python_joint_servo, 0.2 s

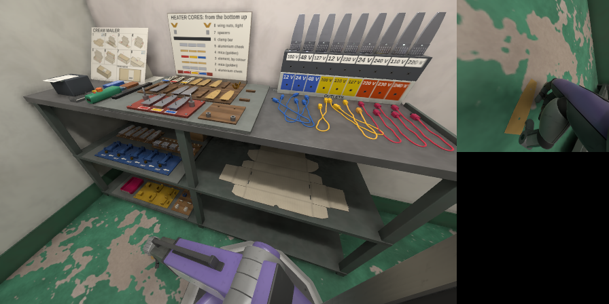R joints -21 55 111 -15 -34 -29, 566 154 25, 6 -53 -85, 60 70 -40, 20, tips 17 21 105, 17 75 105, 6 36 87, -9 32 78, -18 32 70. Torso joints 84. Base. Camera 20 114 1076, 59 -52 -62, -66 -75 0
arm.servo_j([-0.371, 0.959, 0.111, -0.270, -0.587, -0.500])
arm.gripper.move(0.020)
arm.move_thumb(0.017, 0.021, 0.105)
arm.move_index(0.017, 0.075, 0.105)
arm.move_middle(0.006, 0.036, 0.087)
arm.move_ring(-0.009, 0.032, 0.078)
arm.move_little(-0.018, 0.032, 0.070)
torso.move(0.084)
base.move(0.000, 0.000, 0.000)

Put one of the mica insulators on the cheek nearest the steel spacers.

arm.servo_j([-0.406, 0.954, 0.115, -0.463, -0.622, -0.152])
arm.move_index(0.016, 0.075, 0.105)
arm.move_little(-0.018, 0.033, 0.071)
